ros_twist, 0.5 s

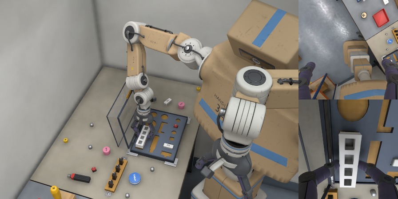R 158 -425 50, 10 7 -99, -51 86 1, 29, tips 0 -22 145, 0 24 146. L 377 143 581, 2 0 -100, 0 -100 0, 126, tips 0 75 146, 0 -74 147. Base. Camera 766 337 1275, -46 -53 -71, -75 66 -1

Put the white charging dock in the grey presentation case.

right_twist: {linear: {x: 0.001, y: -0.003, z: -0.022}, angular: {x: 0.00, y: 0.00, z: 0.02}}
right_gripper: {position: 0.015}
right_thumb: {thumb_x: 0.000, thumb_y: 0.000, thumb_z: 0.000}
right_index: {index_x: 0.000, index_y: 0.000, index_z: 0.000}
left_twist: {linear: {x: 0.000, y: 0.000, z: 0.000}, angular: {x: 0.00, y: 0.00, z: 0.00}}
left_gripper: {position: 0.126}
left_thumb: {thumb_x: 0.000, thumb_y: 0.000, thumb_z: 0.000}
left_index: {index_x: 0.000, index_y: 0.000, index_z: 0.000}
cmd_vel: {linear: {x: 0.000, y: 0.000}, angular: {z: 0.000}}
